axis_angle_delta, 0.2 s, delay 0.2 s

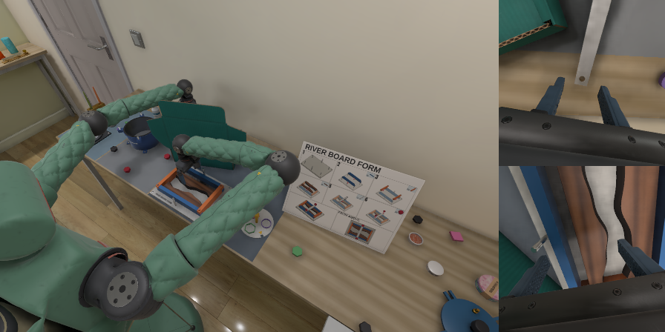R 655 -26 77, 0 0 -100, -98 20 0, 105. L 1058 207 80, 0 0 -100, 37 93 0, 52. Base. Camera 22 -593 1039, 61 25 -75, 36 -93 -1

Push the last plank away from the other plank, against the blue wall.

right position: 0.1 0.0 -3.1; rotation: -0.24 -0.80 -0.55 0.1
left position: 0.0 0.0 0.1
base: 0.0 0.0 0.0
